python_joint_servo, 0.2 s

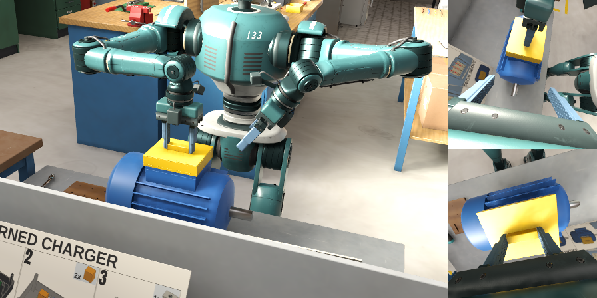R joints 87 24 -84 105 -91 95 81, 407 -45 277, -1 0 -100, 0 100 0, 59. L joints 113 60 -110 116 -56 58 137, 402 139 341, -1 -57 -82, -100 -1 1, 110. Torso joints 458. Base. Camera 1507 409 850, -86 -26 -44, -31 95 5
right.servo_j([1.520, 0.418, -1.474, 1.833, -1.591, 1.656, 1.411])
right.gripper.move(0.059)
left.servo_j([1.972, 1.044, -1.923, 2.026, -0.980, 1.016, 2.387])
left.gripper.move(0.110)
torso.move(0.458)
base.move(0.000, 0.000, 0.000)

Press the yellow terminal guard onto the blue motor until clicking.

right.servo_j([1.524, 0.416, -1.470, 1.826, -1.584, 1.661, 1.407])
right.gripper.move(0.049)
left.servo_j([1.971, 1.044, -1.923, 2.027, -0.981, 1.015, 2.387])
